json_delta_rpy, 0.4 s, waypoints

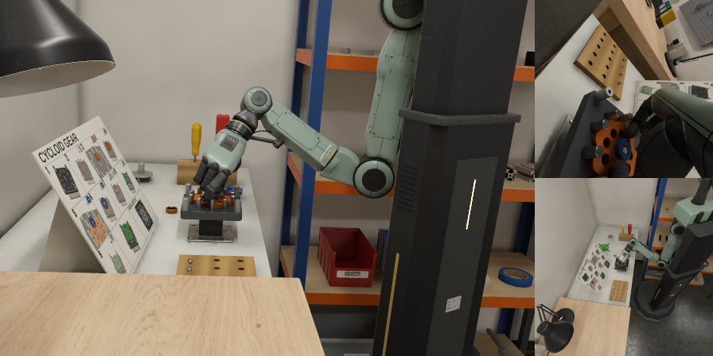R 257 388 94, 28 26 -92, -71 71 -1, 21, tips 22 29 128, 23 85 130, 8 52 82, -13 50 73. Base. Camera -864 949 487, 81 -52 -26, -52 -85 7

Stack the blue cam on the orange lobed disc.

{"arm": {"position": {"x": 1.6, "y": -0.9, "z": 21.2}, "rotation": {"roll": 0.0, "pitch": 0.0, "yaw": -0.5}, "grip": 0.31, "thumb": {"thumb_x": -3.1, "thumb_y": -11.4, "thumb_z": 9.0}, "index": {"index_x": -3.2, "index_y": 12.4, "index_z": 8.5}, "middle": {"middle_x": 0.0, "middle_y": 0.0, "middle_z": 5.0}, "ring": {"ring_x": 0.0, "ring_y": -1.0, "ring_z": 5.5}}}
